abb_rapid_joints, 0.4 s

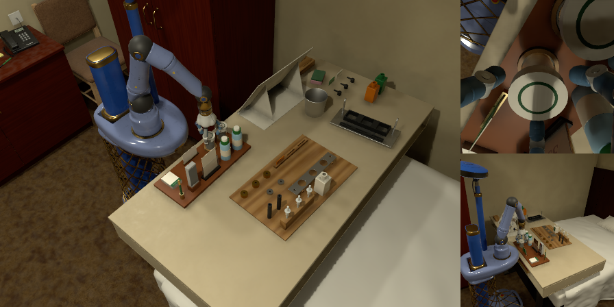R joints 13 14 45 136 -17 35 42, 328 147 966, 1 0 -100, 100 7 1, 72, tips 0 -44 147, 38 22 146, -38 22 146. Torso joints 581. Base. Camera 1343 -759 2332, -47 48 -74, 75 66 -5
MoveAbsJ [12.6,13.7,44.8,136.2,-17.4,35.0,41.7], vmax, fine, tool0;
g_MoveTo 72.0;
Set_thumb [0.0,-44.1,146.5];
Set_index [38.3,21.9,146.4];
Set_middle [-38.0,21.7,146.4];
Set_torso [580.7];
Set_base [0.0,0.0,0.0];

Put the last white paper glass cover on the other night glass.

MoveAbsJ [14.4,11.3,46.4,135.5,-14.1,37.2,38.7], vmax, fine, tool0;
g_MoveTo 72.7;
Set_thumb [0.0,-44.0,146.6];
Set_index [38.5,21.8,146.5];
Set_middle [-39.0,22.3,146.4];
Set_base [-0.1,-0.2,0.0];
